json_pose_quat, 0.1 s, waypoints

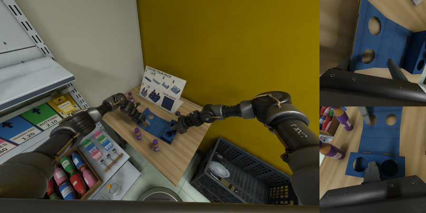R 536 -80 68, 13 61 -78, 98 -21 1, 0. L 605 131 38, 6 -42 -91, -47 -81 34, 88. Base. Head 1 47. Camera 128 1 731, 69 1 -73, 2 -100 0
{"right": {"position": [0.536, -0.080, 0.068], "rotation": [0.207, -0.732, -0.595, -0.259], "gripper": 0.000}, "left": {"position": [0.605, 0.131, 0.038], "rotation": [0.200, 0.949, -0.231, 0.082], "gripper": 0.088}, "base": [0.000, 0.000, 0.000], "head": [0.018, 0.817]}

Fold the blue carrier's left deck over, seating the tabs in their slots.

{"right": {"position": [0.535, -0.080, 0.062], "rotation": [0.204, -0.737, -0.592, -0.254]}, "left": {"position": [0.601, 0.122, 0.055], "rotation": [0.199, 0.949, -0.231, 0.081]}, "base": [0.000, 0.000, 0.001], "head": [0.029, 0.817]}
